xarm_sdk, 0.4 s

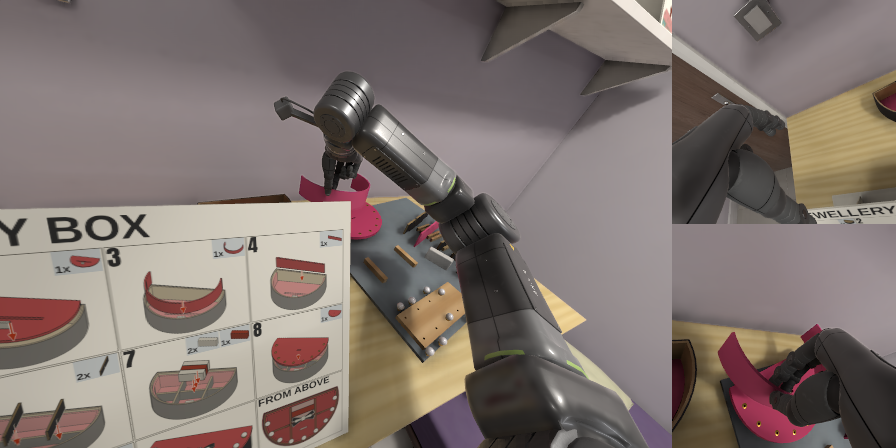R 590 -372 139, 3 -3 -100, 64 -76 4, 0, tips 15 38 124, 24 52 126, 6 54 125, -10 41 59, -21 41 54. L 510 84 405, 0 0 -100, -100 0 0, 96, tips 15 12 123, 23 -106 124, 6 -106 125, -10 -40 67, -21 -39 60. Base. Head -38 22. Camera 231 -59 388, 57 -57 -59, -59 -78 20
right.set_servo_cartesian([590.3, -372.3, 138.8, 177.7, 0.1, 40.1])
right.set_gripper_position(3)
right.move_thumb(15.4, 37.7, 124.0)
right.move_index(23.8, 52.4, 125.8)
right.move_middle(6.4, 53.7, 125.3)
right.move_ring(-9.7, 40.8, 59.2)
right.move_little(-21.4, 40.8, 53.8)
left.set_servo_cartesian([510.1, 83.7, 404.9, 179.8, 0.1, -90.0])
left.set_gripper_position(850)
left.move_thumb(15.1, 12.3, 123.0)
left.move_index(23.2, -105.6, 124.3)
left.move_middle(5.9, -106.2, 125.3)
left.move_ring(-9.7, -39.8, 66.5)
left.move_little(-21.0, -39.0, 59.9)
base.move(0.0, 0.0, 0.0)
head.move(-38.4, 22.2)

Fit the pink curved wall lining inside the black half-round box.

right.set_servo_cartesian([609.2, -270.1, 139.8, 177.0, 0.0, 40.1])
right.set_gripper_position(1)
right.move_thumb(16.3, 43.8, 122.3)
right.move_index(22.9, 48.8, 124.6)
right.move_middle(6.1, 51.8, 123.9)
right.move_ring(-9.8, 41.0, 59.1)
right.move_little(-21.0, 40.8, 53.7)
left.set_servo_cartesian([510.4, 83.7, 405.2, 179.9, 0.0, -90.0])
left.move_thumb(15.0, 12.0, 123.1)
left.move_index(22.6, -105.7, 124.2)
left.move_middle(5.5, -106.2, 125.3)
left.move_ring(-9.8, -39.8, 66.3)
left.move_little(-21.4, -39.2, 60.2)
